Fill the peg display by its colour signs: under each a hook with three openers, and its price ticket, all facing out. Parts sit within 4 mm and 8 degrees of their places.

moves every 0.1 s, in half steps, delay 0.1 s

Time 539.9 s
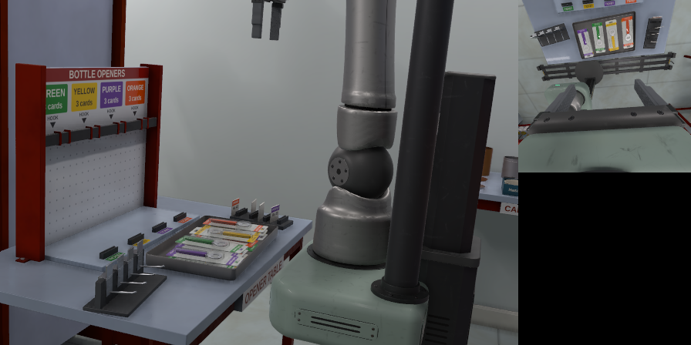C511 R503494613500600500534500594110e546454536

hold
R498502499
R496504499
R485512496
R470522489
R451538481500500503500
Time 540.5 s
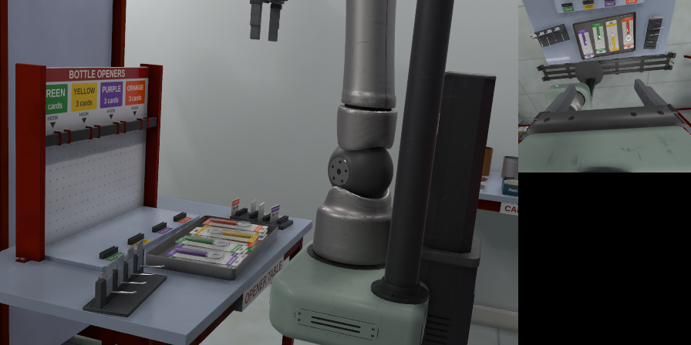C511 R502495613500600500534500594110e546454536

R432554476502498504500
R416566471
R404574466500498503500
R400578465501498506500
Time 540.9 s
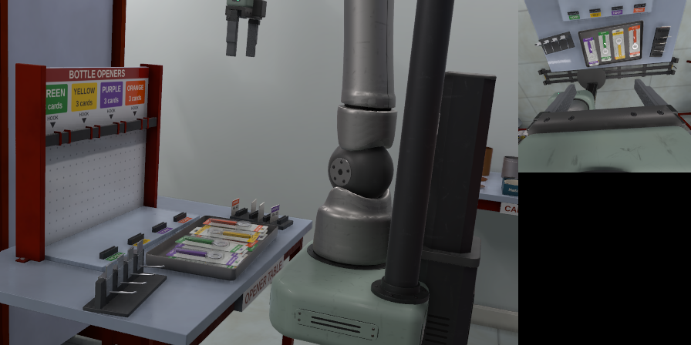C511 R490504609498600501533500594110e544454536

R401578464501498506460
R401578464502500504460
R398580464502500504460
R401578464501498506463
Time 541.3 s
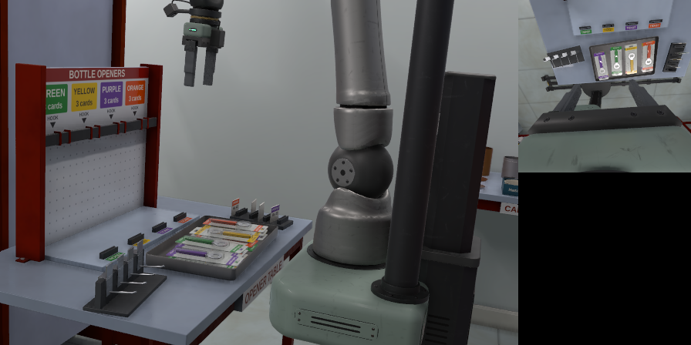C511 R465524600496600501532500595075e536455541

R406578460501498506500
R421580452502498507500
R437580441502496510500
R460580429504496511500
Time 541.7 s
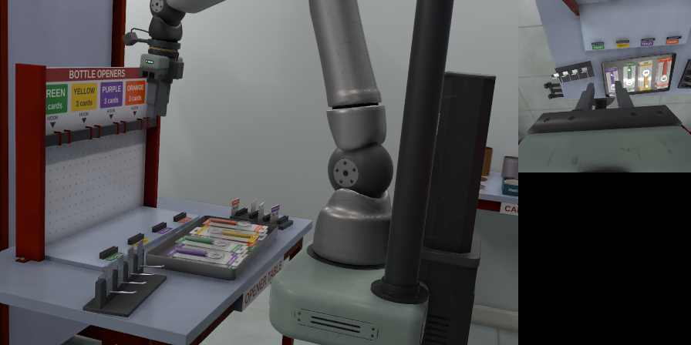C511 R445542590492600502531501595038e525458546

R480580417504496514500
R496582407503494515500
R507580403503494515500
R511580401505494517500
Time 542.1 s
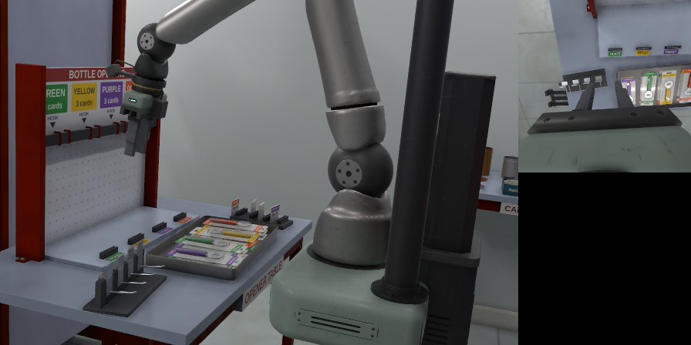C511 R439560572482598504527501596038e523458542

R513580398505494517500
R510580398503494515500
R509580399503494515500
R511568414504496514500
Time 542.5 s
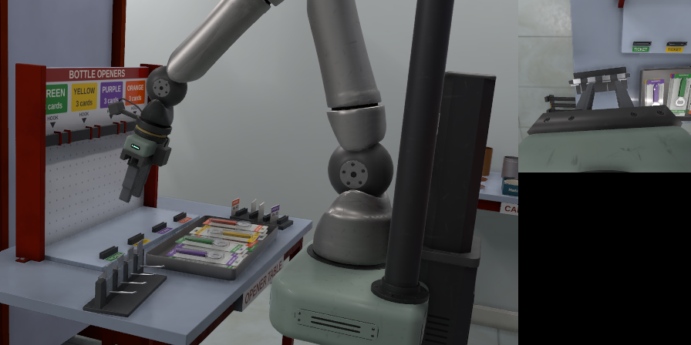C511 R442578550471595506523501597038e522458537

R509548435502496510500
R505538450502498507500
R504536457502498507500
R505534455501498506500
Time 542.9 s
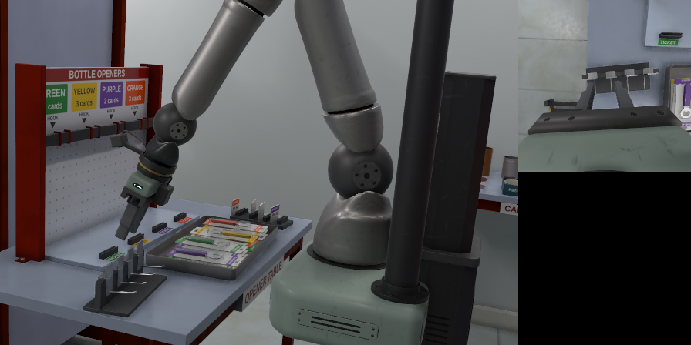C511 R443590534463592508521500598038e515460526

R503530461501498506500
R502520476
R502508488500498503500
R500502497
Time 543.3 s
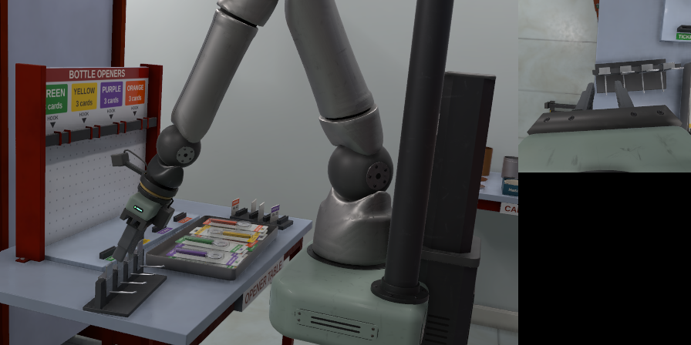C511 R444597526459591508519500598038e510463513

hold
hold
hold
hold
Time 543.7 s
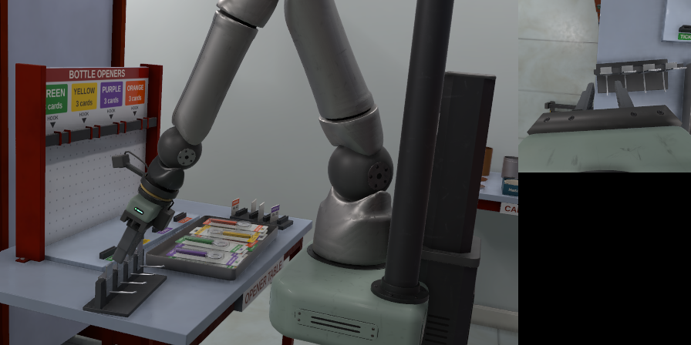C511 R444597526458591508518500598038e510464512

R495504503500502500500
R487510507
R481518508501502498500
R484522507
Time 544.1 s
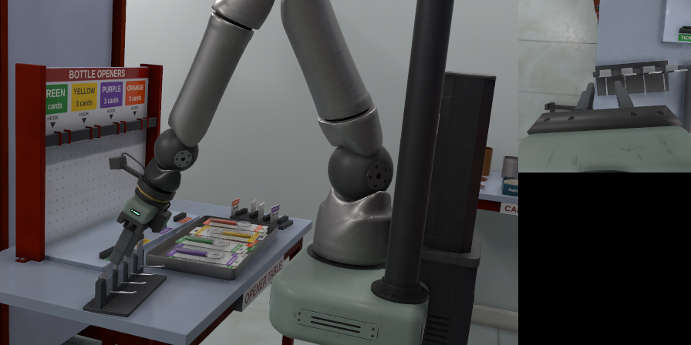C511 R442598527459591508519500598038e508465512

R485526506500502500500
R486528504
R489522501
R493512499
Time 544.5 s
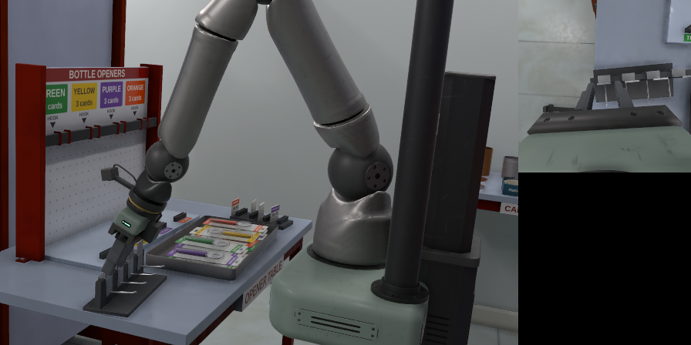C511 R439604528459591509521500598038e501469511

R497506500
hold
hold
hold
R500500500500500500462
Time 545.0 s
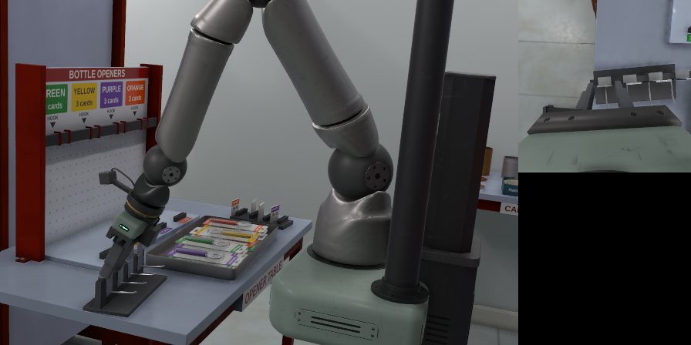C511 R438605528459591509521500598038e499470510

hold
hold
hold
R500496500
R500490500
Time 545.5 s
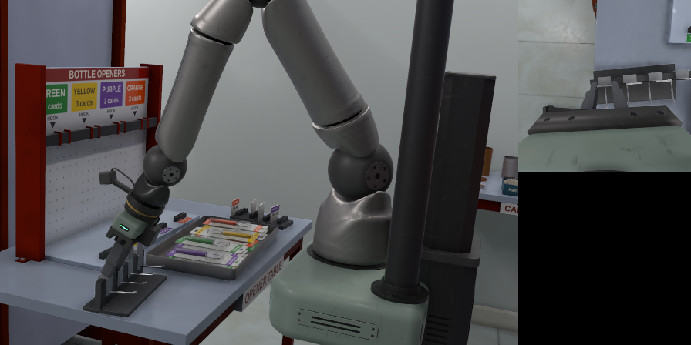C511 R438605528459591509521500598025e499470510

R500474500
R500452500
R499434502
R497426503
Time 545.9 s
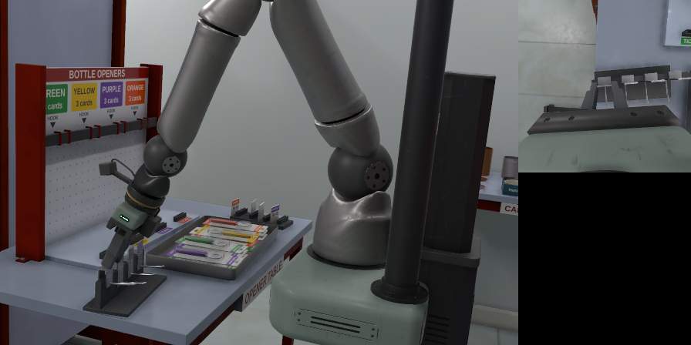C511 R438599528459591509521500598025e504466513

R486428514
R472434529500502500500
R455434546500504500500
R441428560500506500500
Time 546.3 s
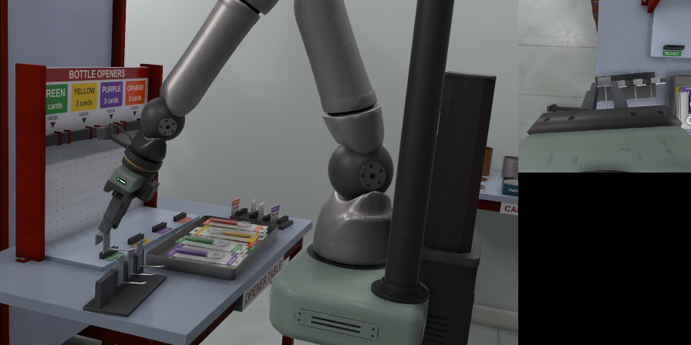C511 R435584531459591509521500598025e516460524

R433426567500506500500
R429424569502504501500
R431424570502506501500
R431424570499506502500e482508532
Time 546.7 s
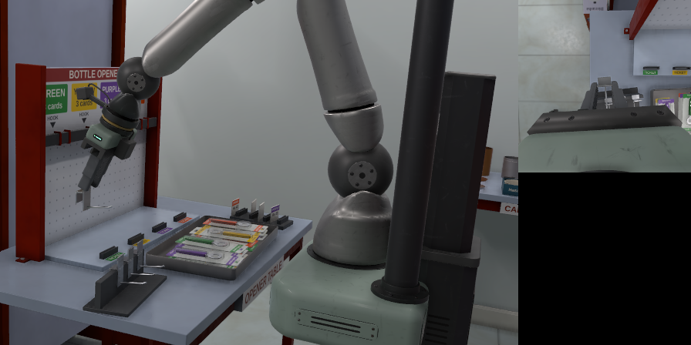C511 R423569544460591511525499597025e517459533

R429424572499506502500e475512534
R429424572500506500500
R437430562502504501500
R446440554502504501500
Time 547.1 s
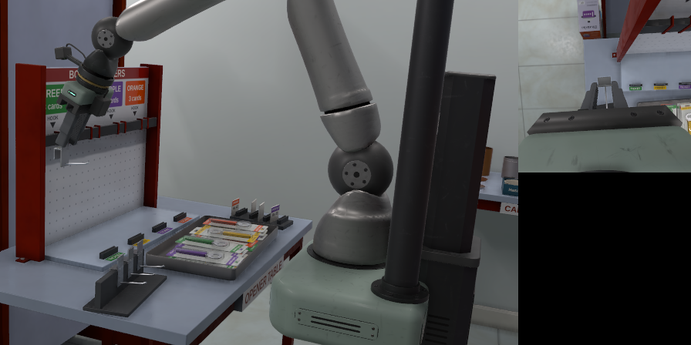C511 R406550561460591512529500596025e511462539

R460454540502504501500
R477476522
R490490510
hold
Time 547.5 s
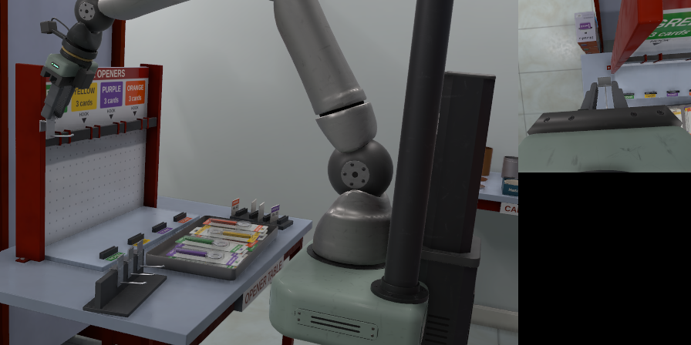C511 R397540570460591514532499595025e506465542

hold
hold
hold
B500496500
B500484500
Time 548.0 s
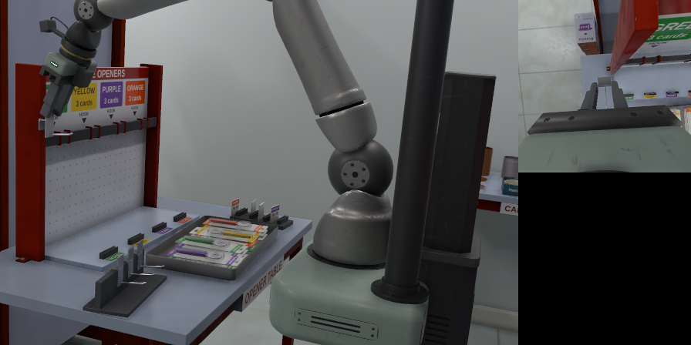C511 R396540570460591514532499595025e505465543

B500468500
B500455500
B501450500
B501453500
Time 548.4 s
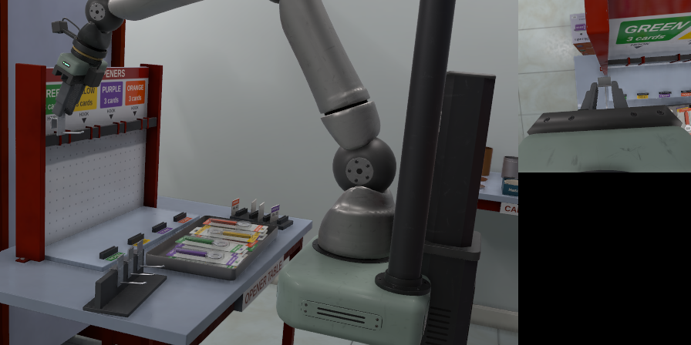C511 R400540582460591514532499595025e510465554

B500464500
B500479500
hold
hold
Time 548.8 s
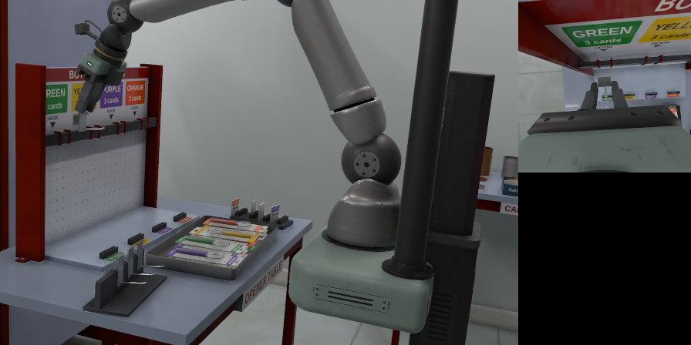C511 R406540598460591514532500595025e515465570

hold
hold
hold
hold
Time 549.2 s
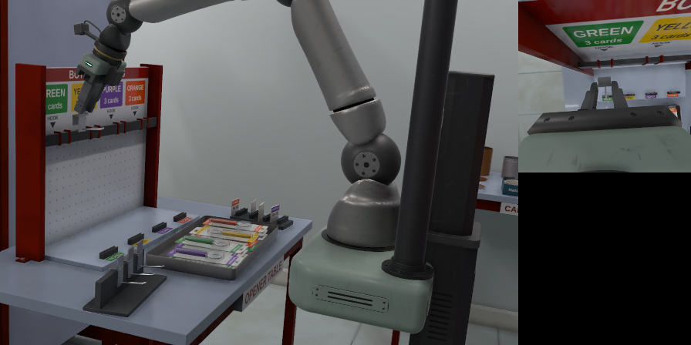C511 R406540597460591514532499595025e515465569

R493500502
R485502506
R471504510
R463506514
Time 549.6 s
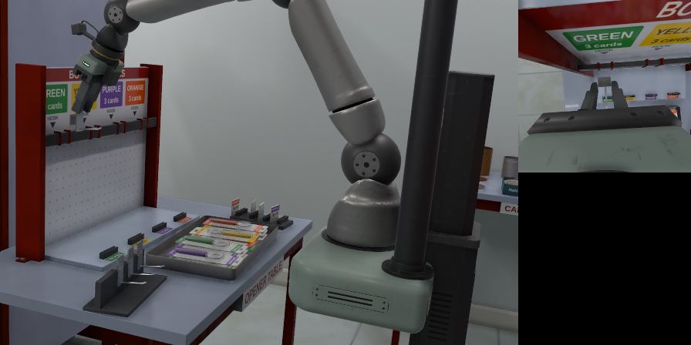C511 R403540598460591514532499595025e513466570

R468506510
R481502505
R490500502
hold
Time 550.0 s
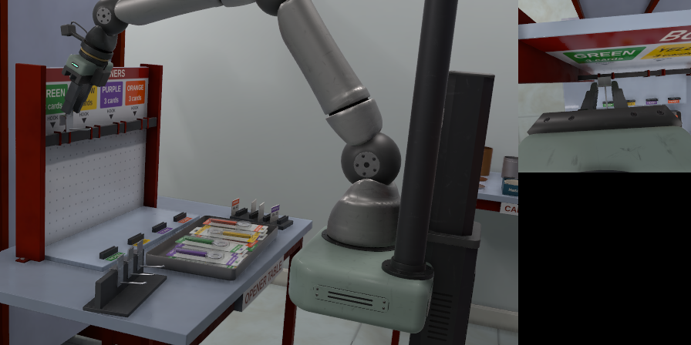C511 R397541600460591514532499595025e508470572

hold
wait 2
R499502502
R497504503
R493510505499502502500
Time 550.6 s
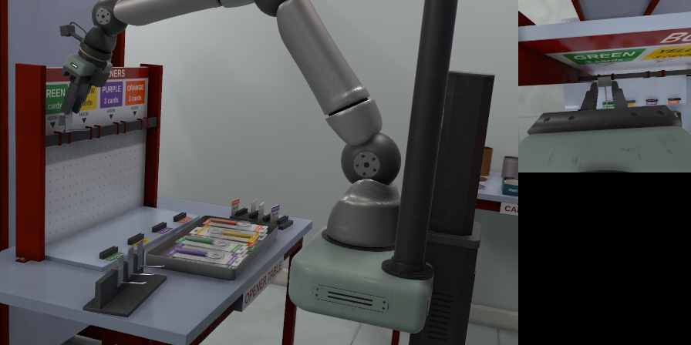C511 R397541600460591514532499595025e507470572

R492514507499504502500
R492512507
R495508503
R497508503
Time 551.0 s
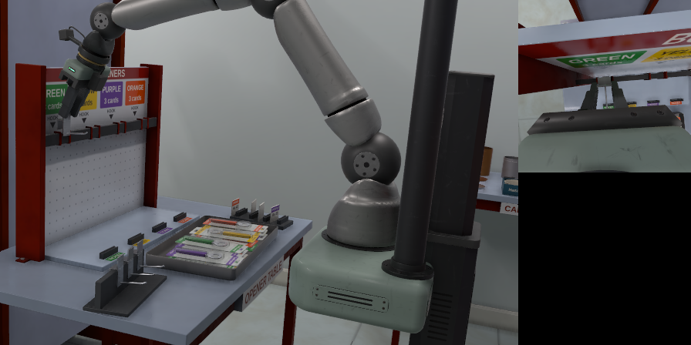C511 R395544602460590514533500594025e505472573

R499512502
R500518500
R500518500
R500516500
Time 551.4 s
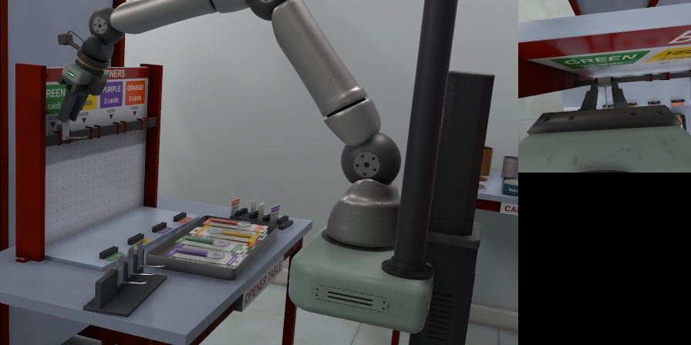C511 R395547602460590514533500594025e504472573

R500516500
R500512500
R500508500
hold
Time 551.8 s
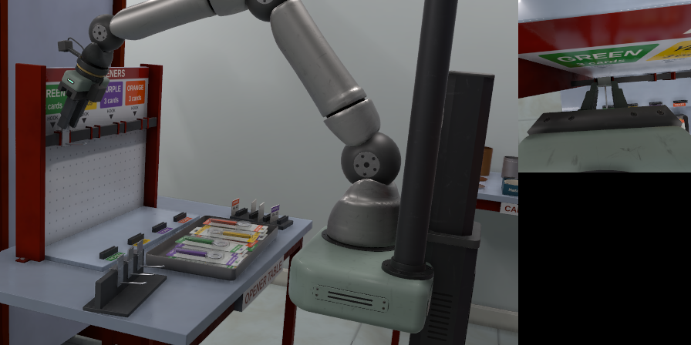C511 R395550602460590514533500594025e504473573

hold
hold
R500500500500500500513
hold
hold
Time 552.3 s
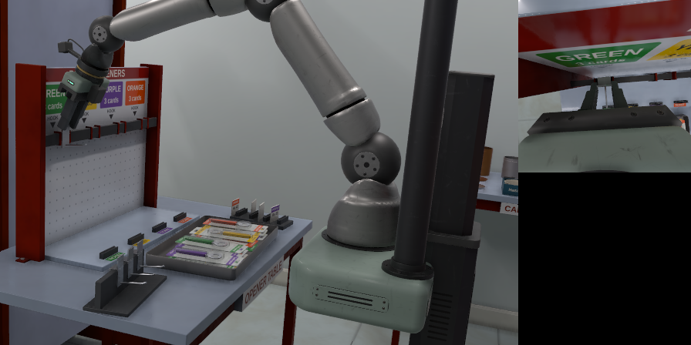C511 R395550602460590514533500594033e504473573

hold
R503500497
R509498495
R528492491
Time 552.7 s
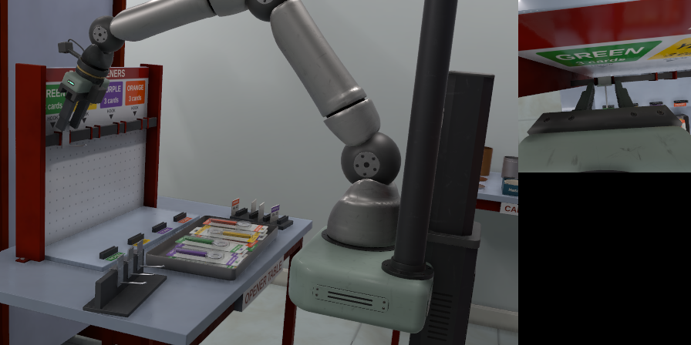C511 R396550602460590514533500594038e504473573

R552486483
R571484473
R579486466
R574502457
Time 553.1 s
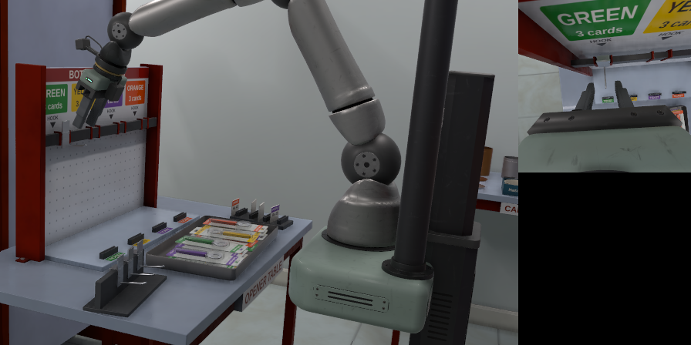C511 R408548597459590514533500594038e513466570

R564526443500498497500
R552550432500496497500
R550566419500494500500
R550574412500492500500
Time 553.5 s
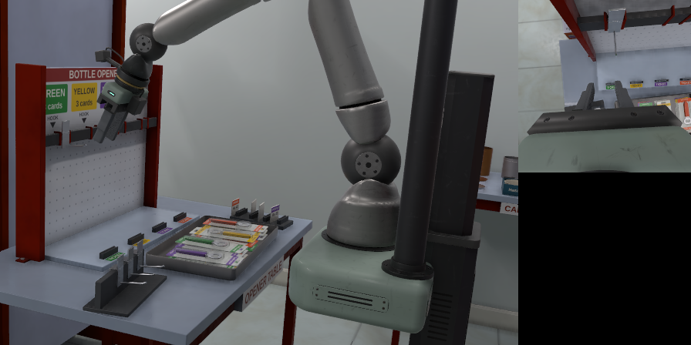C511 R421555584460590514531500595038e524460564

R550576409498492499500
R549576411498494499500
R550576412500494500500
R550576409500494500500
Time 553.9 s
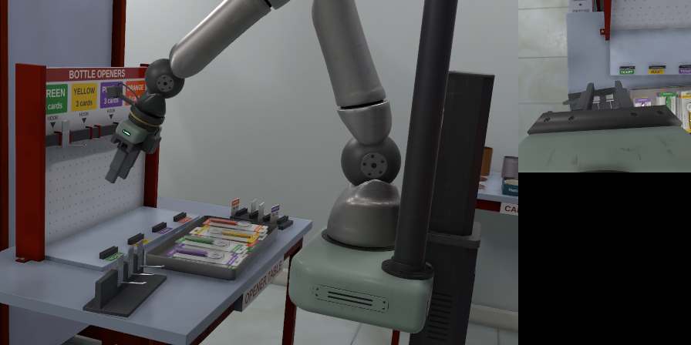C511 R433572564459590511526500596038e526459558

R550576409500494500500
R547570417498494499500
R541560427498494499500
R531544448
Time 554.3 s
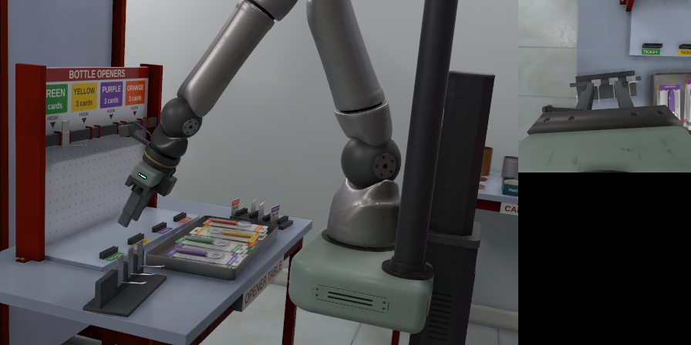C511 R443588545459591509522500598038e522462545

R517524470
R507510488
hold
R501500498
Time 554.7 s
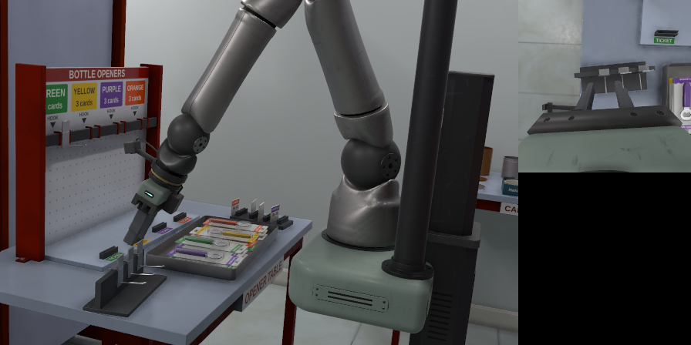C511 R447593539459591509521500598038e521464535

hold
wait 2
R497504500
R494512501
R487528503
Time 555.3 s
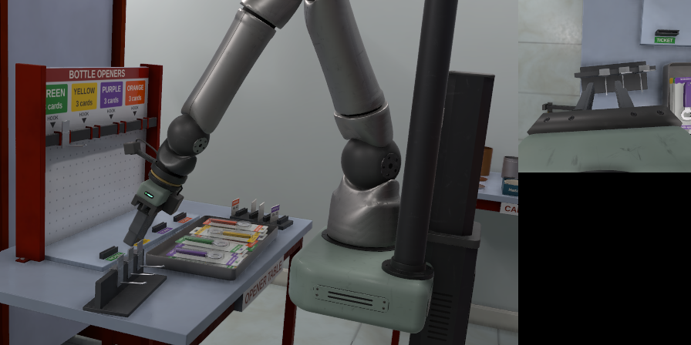C511 R446593539459591509521500598038e520464535

R482540503
R479546504501498498500
R479544504
R485530503
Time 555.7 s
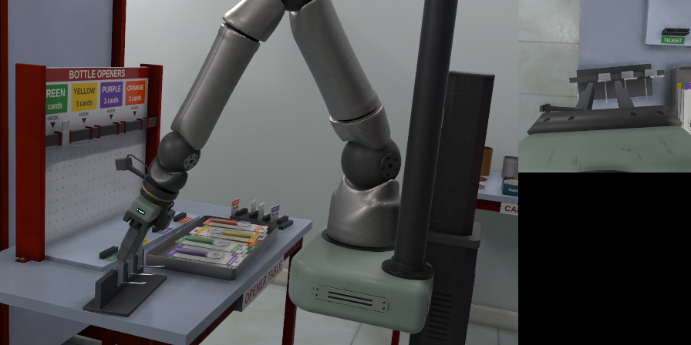C511 R442602540459591509520500598038e513470530

R493516502
hold
hold
hold
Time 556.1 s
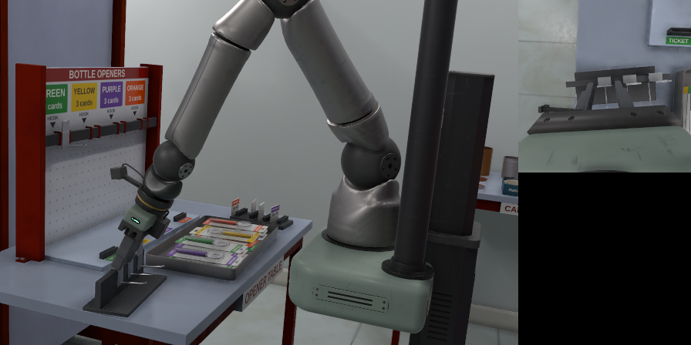C511 R441606540459591509520500598038e508473528

hold
R500500500502500501462
hold
hold
hold
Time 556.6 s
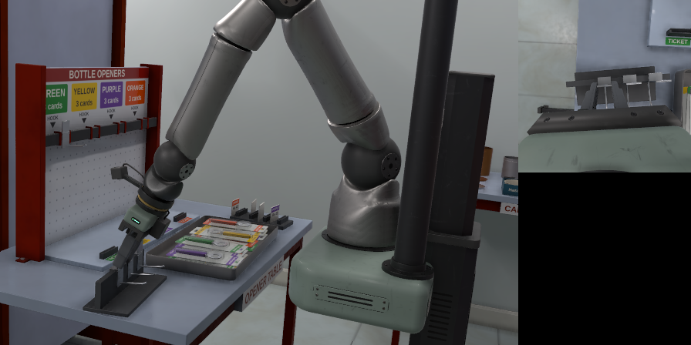C511 R441605540459591509520499598025e509473526

hold
R500492500
R500480500
R500456500
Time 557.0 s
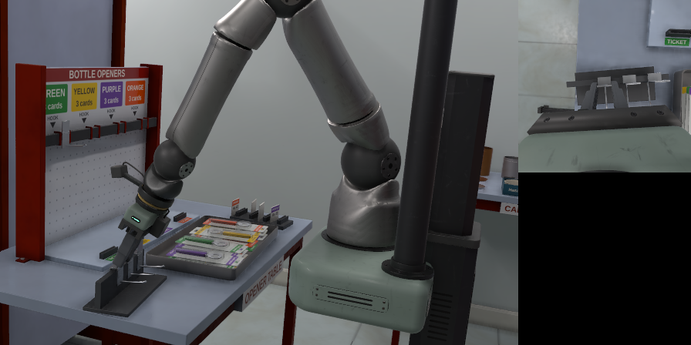C511 R441604540459591509520499598025e509473527

R499434502
R497424507
R495426519
R485436547498502499500
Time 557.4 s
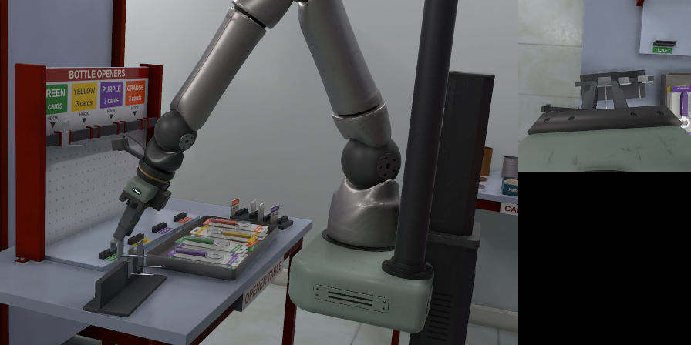C511 R440590541459591509520499598025e517465538

R478444575498504499500
R472446598500506500500
R468442610
R465440616500506500500
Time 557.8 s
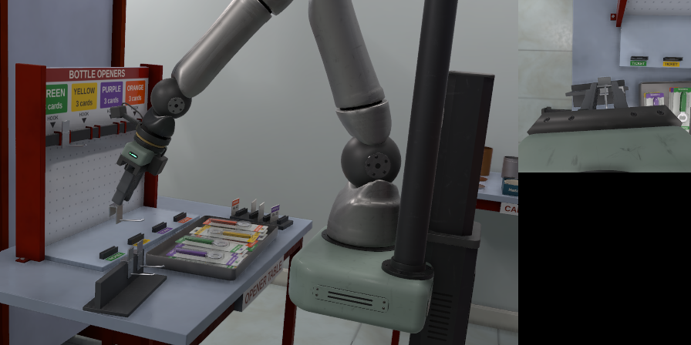C511 R435577559459591510523499597025e523460553

R466440619500506500500
R465442616502506501500
R465442616502506501500
R467442614500504500500
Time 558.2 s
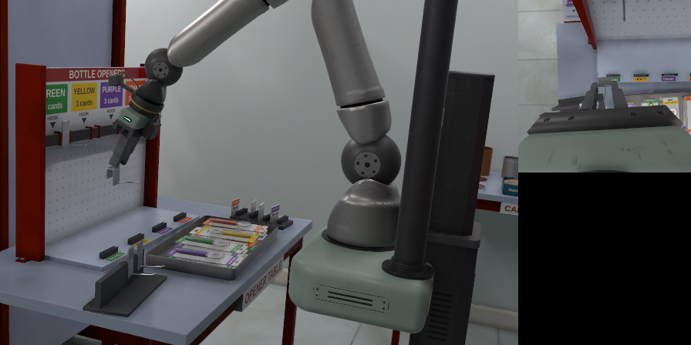C511 R428564585460591512527499596025e526460565

R467440617500504500500
R464440618500506500500
R461444615500506500500
R453452606502504501500
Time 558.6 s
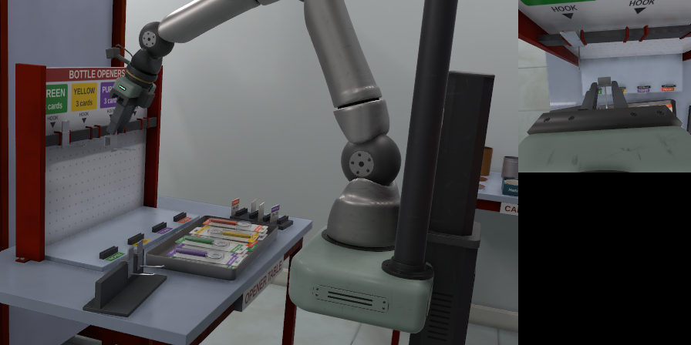C511 R420550611461591513531500595025e523462574

R447460594502504501500
R450476565
R457490537
R472498516e479518519
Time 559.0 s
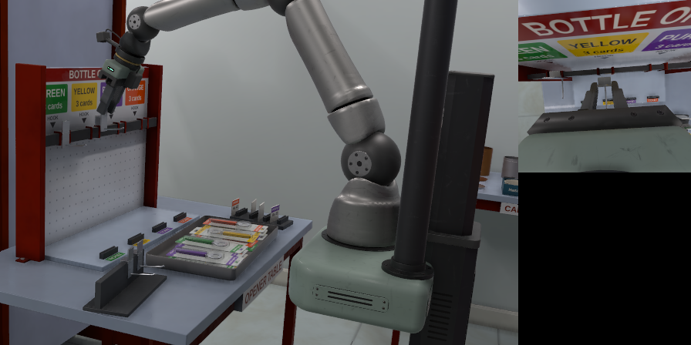C511 R409543628461591514533500595025e514469583

R485500506
hold
hold
hold
hold
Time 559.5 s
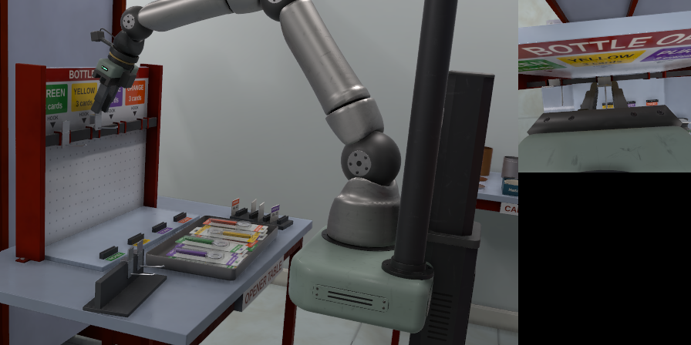C511 R406543630460591514533499595025e511472586

hold
R494504501
R492508501500500503500
R493512502
R499514502
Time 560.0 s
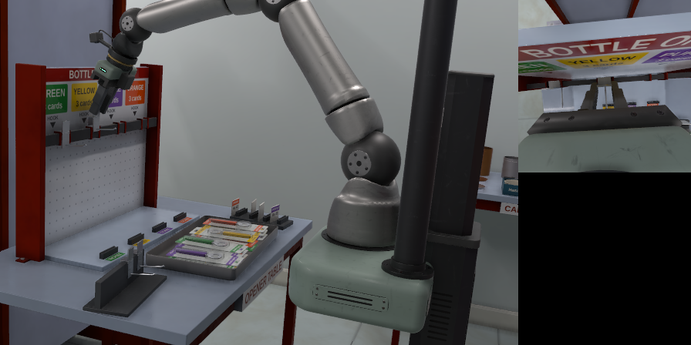C511 R405544630460590514533500595025e510472586

R497518500
R500518500
R500516500
R500516500
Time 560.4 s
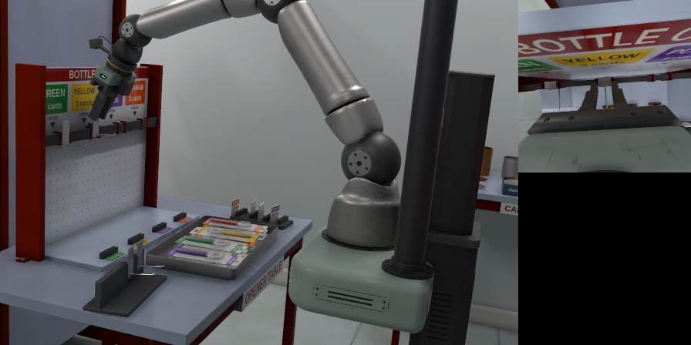C511 R405548630459590514533500595025e510473587

R500512500
R500506500
R500504500
hold
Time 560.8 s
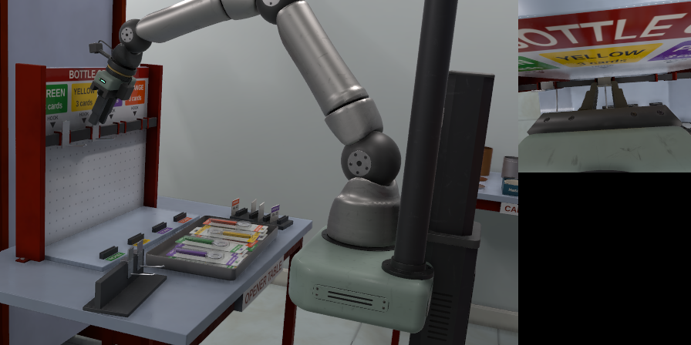C511 R405550630459590514533500595025e509474587

hold
hold
R500500500500500500513
hold
hold
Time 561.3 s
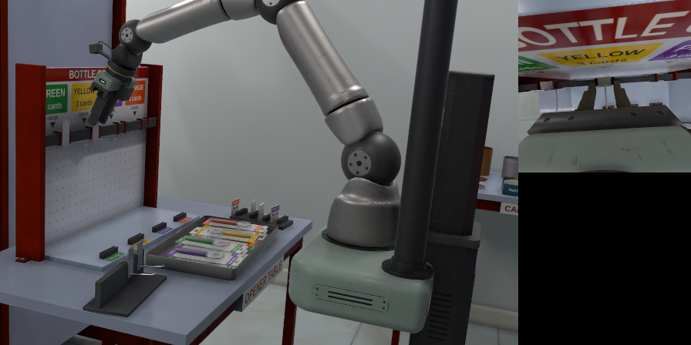C511 R405550630459590514533500595038e509474587

hold
R503498500
R510498498
R525494492
R548488482
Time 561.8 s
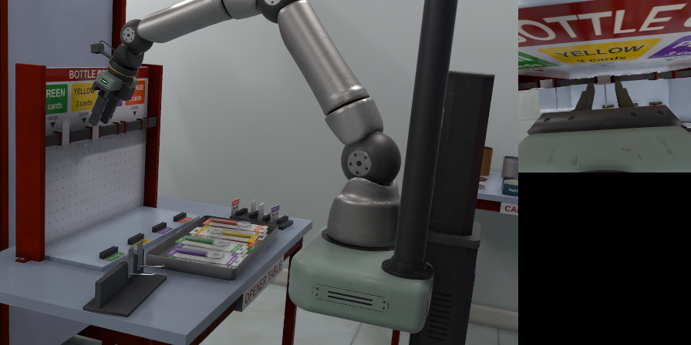C511 R406550629459590514533500595038e510473587

R567484474
R576484466
R571498457
R556518443500498497500
